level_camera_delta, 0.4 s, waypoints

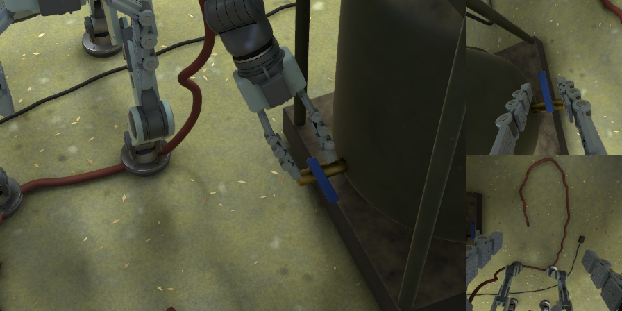R -170 518 504, -2 99 -13, -96 -6 -28, 116. L 68 865 707, 39 87 -30, -90 30 -30, 42. Camera 1120, -4 77 64, 100 5 0

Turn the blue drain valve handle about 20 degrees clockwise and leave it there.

R502502500 L500504500
